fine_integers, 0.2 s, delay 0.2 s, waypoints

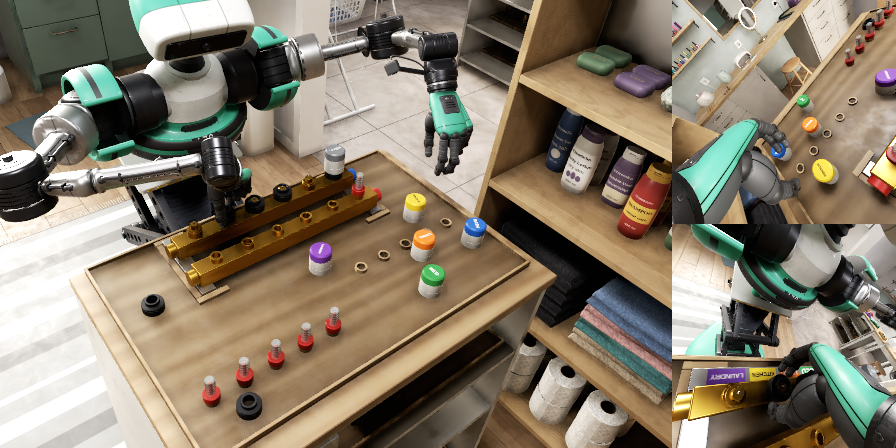R 401 -87 944, 1 1 -100, -83 56 0, 47, tips 15 16 124, 24 78 125, 6 78 125, -10 41 66, -21 39 59. L 575 306 1023, 0 -1 -100, -94 33 0, 47, tips 15 -16 124, 24 -78 125, 6 -78 125, -10 -40 66, -21 -39 59. Base. Camera 1216 -487 1707, -57 49 -66, 60 80 6
40131,-8688,94375,-14717,27595,102,4715,1500,1574,12409,2360,7782,12525,625,7796,12521,-1016,4051,6612,-2126,3932,5928,57486,30648,102282,18128,-25598,84,4738,1545,-1557,12423,2387,-7815,12542,627,-7773,12535,-955,-4030,6585,-2104,-3924,5950,0,0,0

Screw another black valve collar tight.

40234,-8707,94366,-23471,20837,1,2674,1503,2351,12412,2359,6925,12527,624,6950,12524,-1021,4061,6620,-2157,3932,5857,57446,30630,102296,18121,-25594,96,4753,1574,-1547,12412,2391,-7857,12496,620,-7844,12547,-958,-4034,6572,-2078,-3926,5951,46,-68,-1
